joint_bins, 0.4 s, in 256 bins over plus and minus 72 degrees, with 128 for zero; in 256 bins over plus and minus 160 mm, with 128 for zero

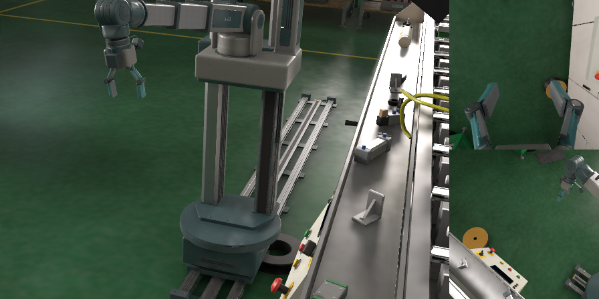R joints 10 100 168 144 8 -105 -3, 784 -101 1026, -6 14 -99, 9 99 13, 79. Torso joints 624. Camera 2285 618 1583, -88 -25 -40, -30 95 4

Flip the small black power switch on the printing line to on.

122 122 145 146 145 130 146 183 128
